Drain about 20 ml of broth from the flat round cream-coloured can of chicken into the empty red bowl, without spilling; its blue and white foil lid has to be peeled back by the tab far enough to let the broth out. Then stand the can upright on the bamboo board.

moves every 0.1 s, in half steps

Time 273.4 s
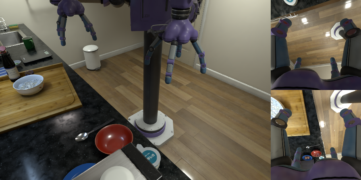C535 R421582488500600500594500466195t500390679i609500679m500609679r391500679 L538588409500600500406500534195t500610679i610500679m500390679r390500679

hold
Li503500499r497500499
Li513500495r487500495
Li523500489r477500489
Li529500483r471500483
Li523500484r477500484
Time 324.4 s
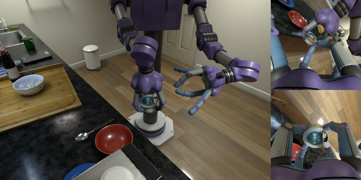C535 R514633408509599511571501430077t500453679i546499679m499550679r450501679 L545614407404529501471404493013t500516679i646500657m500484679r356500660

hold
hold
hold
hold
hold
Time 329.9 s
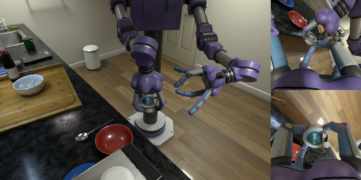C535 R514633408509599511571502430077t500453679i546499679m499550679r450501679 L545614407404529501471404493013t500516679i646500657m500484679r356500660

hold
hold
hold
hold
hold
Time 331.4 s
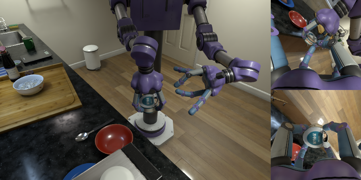C535 R514633408509599511571502430077t500453679i546499679m499550679r450501679 L545614407404529501471404493013t500516679i646500657m500484679r356500660

R494500498500494500500 L509498512
R487498495500486500500 L517494523
R479498493498478499500 L529492538
R476498491498472499500 L537490545
R472498490498468499500 L541490551
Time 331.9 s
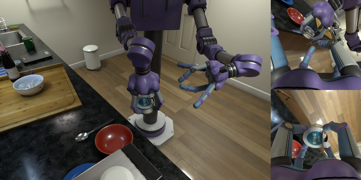C535 R509633406507599512582501443077t500453679i546499679m499550679r450501679 L552612415404529500471405493013t500516679i646500657m500484679r357500660

R471496487496466499500 L543488553
R470498489496466501500 L543488553
R470496489497468501500 L543488553
R472496488497468501500 L544488554
R470498489498466499500 L544488554
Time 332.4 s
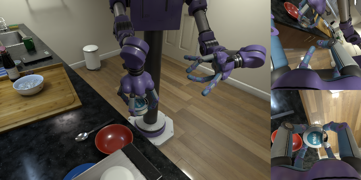C535 R501633403504599511596499471077t500453679i546499679m499550679r450501679 L563608429404529499471405493013t500516679i646500657m500484679r357500660

R470498489498466499500 L543488553
R470498489497468501500 L539490550
R471496487496468501500 L533492539
R470498489498468499500 L524494528
R468498489498468499500 L512496515
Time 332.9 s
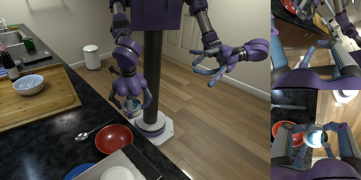C535 R493633400501599511600499502077t500453679i546499679m499550679r450501679 L571606440404529500471404493013t500516679i646500657m500484679r357500660

R470498489496468501500 L504498506
R470498483493468502500
R466500475492470504500
R463502461484478509500
R461506448476486513500
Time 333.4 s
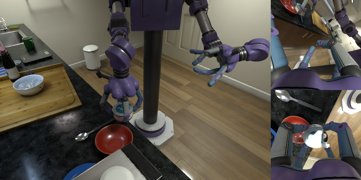C535 R484633393495600501596504527076t500453679i546499679m499550679r450501679 L571606440404529501471404493013t500516679i646500657m500484679r357500660

R462508440471494515500
R465508437469498516500
R473506437469500516500
R480506442469502516500
R487504453474502514500
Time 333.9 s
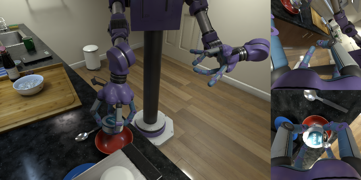C535 R476635377481595477594524525076t500453679i546499679m499550679r450501679 L571606440404529501471404493013t500516679i646500657m500484679r357500660

R492504468481500510500
R496500482
hold
hold
R500500500498500499500
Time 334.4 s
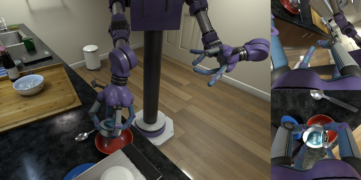C535 R475635373478593471593529524076t500453679i546499679m499550679r450501679 L571606440404529501471404493013t500516679i646500657m500484679r357500660

hold
R500500500
hold
hold
hold
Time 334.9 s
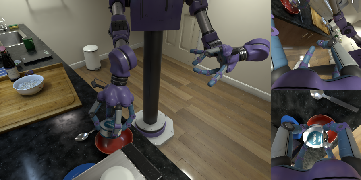C535 R475635373479593471593529524076t500453679i546499679m499550679r450501679 L571606440404529501471404493013t500516679i646500657m500484679r357500660

hold
hold
R499498496497500501500
R499500491495500502500
R498502489492500504500
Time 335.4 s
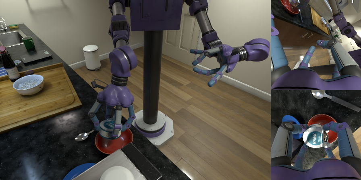C535 R474635372478592468592530523076t500453679i546499679m499550679r450501679 L571606440404529501471404493013t500516679i646500657m500484679r357500660

R499502485490500505500
R498500482489500507500
R498500482489500507500
R498502487487500506500
R498502489487500506500
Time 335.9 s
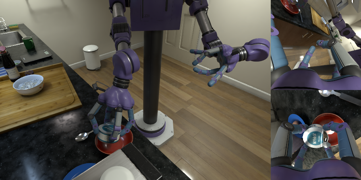C535 R473636368473587460591537519076t500453679i546499679m499550679r450501679 L571606440404529501471404493013t500516679i646500657m500484679r357500660

R499500491489500507500
R498498493490500505500
R498500495488500504500
R496498494487500506500
R498500495489500507500
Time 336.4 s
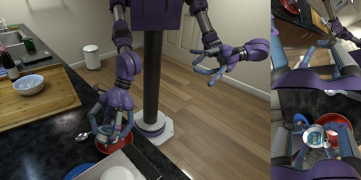C535 R473635366469581451589544516076t500453679i546499679m499550679r450501679 L571606440404529501471404493013t500516679i646500657m500484679r357500660

R498500495489500507500
R496498494489500507500
R497500497487500506500
R499498497487500506500
R501502498490500505500
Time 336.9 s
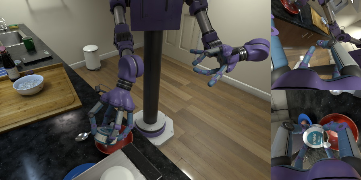C535 R472635364464574443586550511076t500453679i546499679m499550679r450501679 L571606440404529501471404493013t500516679i646500657m500484679r357500660

R499498496492500506500
R499500497494500504500
hold
R500500500498500499500
hold
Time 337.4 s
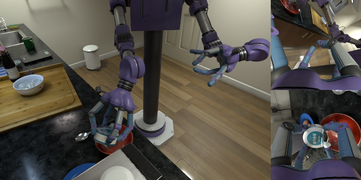C535 R472635364463571440585552509076t500453679i546499679m499550679r450501679 L571606440404529501471404493013t500516679i646500657m500484679r357500660

hold
hold
hold
hold
hold
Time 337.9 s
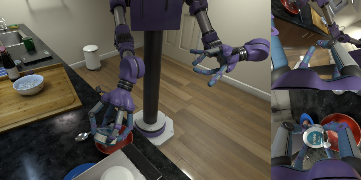C535 R471635364463571440585552509076t500453679i546499679m499550679r450501679 L571606440404529501471404493013t500516679i646500657m500484679r357500660

hold
hold
hold
hold
hold
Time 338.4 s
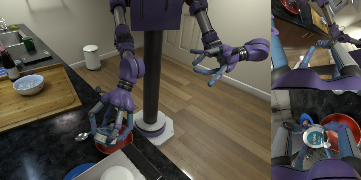C535 R471635364463571440585552509076t500453679i546499679m499550679r450501679 L571606440404529501471404493013t500516679i646500657m500484679r357500660

hold
hold
hold
hold
hold
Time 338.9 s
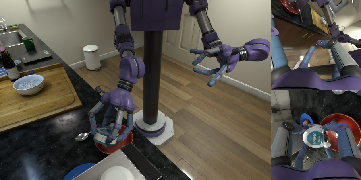C535 R471635364463571440585552509076t500453679i546499679m499550679r450501679 L571606440404529501471404493013t500516679i646500657m500484679r357500660

hold
hold
hold
hold
hold
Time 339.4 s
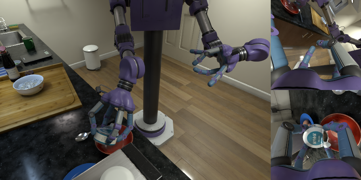C535 R471635364463571440585552509076t500453679i546499679m499550679r450501679 L571606440404529501471404493013t500516679i646500657m500484679r357500660

hold
hold
hold
hold
hold
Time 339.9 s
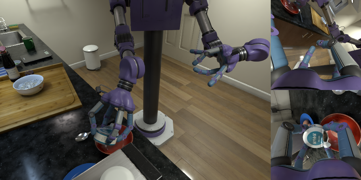C535 R471635364463571440585552509076t500453679i546499679m499550679r450501679 L571606440404529501471404493013t500516679i646500657m500484679r357500660

hold
hold
hold
hold
hold
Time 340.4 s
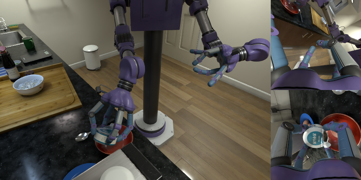C535 R471635364463571440585552509076t500453679i546499679m499550679r450501679 L571606440404529501471404493013t500516679i646500657m500484679r357500660

hold
hold
hold
hold
hold
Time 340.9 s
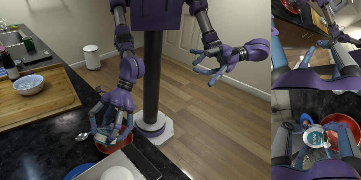C535 R471635364463571440585552509076t500453679i546499679m499550679r450501679 L571606440404529501471404493013t500516679i646500657m500484679r357500660

hold
hold
hold
hold
hold
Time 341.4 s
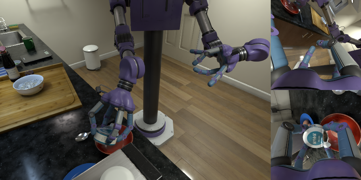C535 R471635364463571440585552509076t500453679i546499679m499550679r450501679 L571606440404529501471404493013t500516679i646500657m500484679r357500660

hold
hold
hold
hold
hold
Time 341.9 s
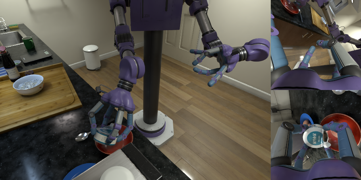C535 R471635364463571440585552509076t500453679i546499679m499550679r450501679 L571606440404529501471404493013t500516679i646500657m500484679r357500660

hold
hold
hold
hold
hold
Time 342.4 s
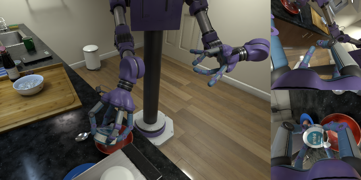C535 R471635364463571440585552509076t500453679i546499679m499550679r450501679 L571606440404529501471404493013t500516679i646500657m500484679r357500660

hold
hold
hold
hold
hold
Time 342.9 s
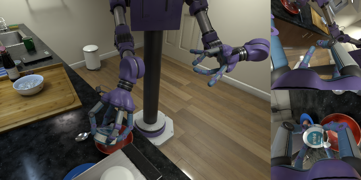C535 R471635364463571440585552509076t500453679i546499679m499550679r450501679 L571606440404529501471404493013t500516679i646500657m500484679r357500660

hold
hold
hold
hold
hold
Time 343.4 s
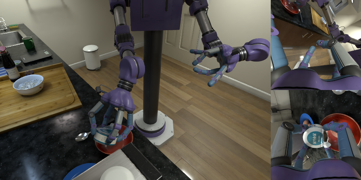C535 R471635364463571440585552509076t500453679i546499679m499550679r450501679 L571606440404529501471404493013t500516679i646500657m500484679r357500660

hold
hold
hold
hold
hold
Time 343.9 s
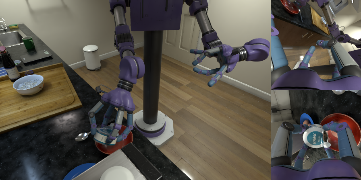C535 R471635364463571440585552509076t500453679i546499679m499550679r450501679 L571606440404529501471404493013t500516679i646500657m500484679r357500660

hold
hold
hold
hold
hold
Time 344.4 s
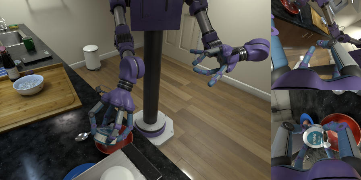C535 R471635364463571440585552509076t500453679i546499679m499550679r450501679 L571606440404529501471404493013t500516679i646500657m500484679r357500660

hold
hold
hold
hold
hold
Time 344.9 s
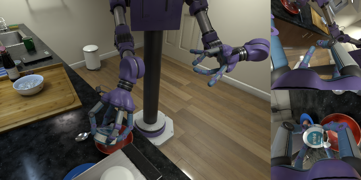C535 R471635364463571440585552509076t500453679i546499679m499550679r450501679 L571606440404529501471404493013t500516679i646500657m500484679r357500660

hold
hold
hold
hold
hold
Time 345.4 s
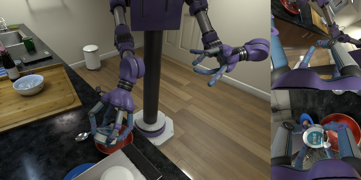C535 R471635364463571440585552509076t500453679i546499679m499550679r450501679 L571606440404529501471404493013t500516679i646500657m500484679r357500660

hold
hold
hold
hold
hold
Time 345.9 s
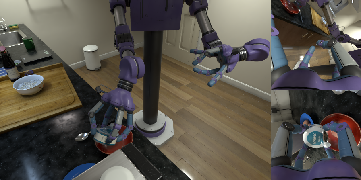C535 R471635364463571440585552509076t500453679i546499679m499550679r450501679 L571606440404529501471404493013t500516679i646500657m500484679r357500660

hold
hold
hold
hold
hold
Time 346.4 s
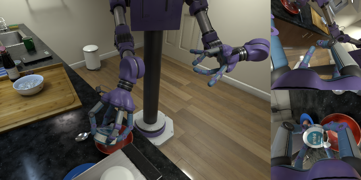C535 R471635364463571440585552509076t500453679i546499679m499550679r450501679 L571606440404529501471404493013t500516679i646500657m500484679r357500660

hold
hold
hold
R500500500497500501500
R500500500497500503500
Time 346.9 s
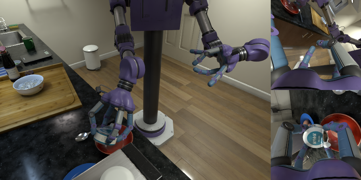C535 R471635364463570440585552508076t500453679i546499679m499550679r450501679 L571606440404529501471404493013t500516679i646500657m500484679r357500660

R500500500497500503500
R500498500495500502500
hold
hold
hold
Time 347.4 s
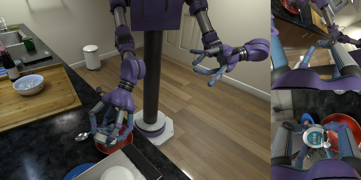C535 R472635364462568438584554507076t500453679i546499679m499550679r450501679 L571606440404529501471404493013t500516679i646500657m500484679r357500660

hold
hold
hold
hold
hold
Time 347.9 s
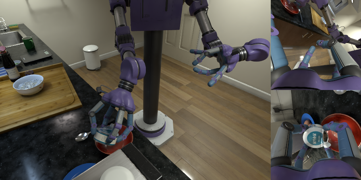C535 R471635364462568438584554507076t500453679i546499679m499550679r450501679 L571606440404529501471404493013t500516679i646500657m500484679r357500660

hold
hold
hold
hold
hold
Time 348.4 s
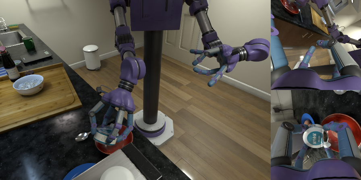C535 R471635364462568438584554507076t500453679i546499679m499550679r450501679 L571606440404529501471404493013t500516679i646500657m500484679r357500660

hold
hold
hold
hold
hold
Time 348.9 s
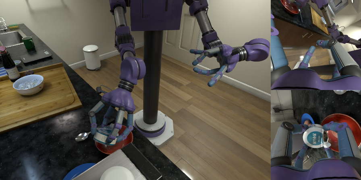C535 R471635364462568438584554507076t500453679i546499679m499550679r450501679 L571606440404529501471404493013t500516679i646500657m500484679r357500660

hold
hold
hold
hold
hold
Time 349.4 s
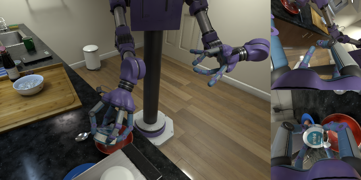C535 R471635364462568438584554507076t500453679i546499679m499550679r450501679 L571606440404529501471404493013t500516679i646500657m500484679r357500660

hold
hold
hold
hold
hold
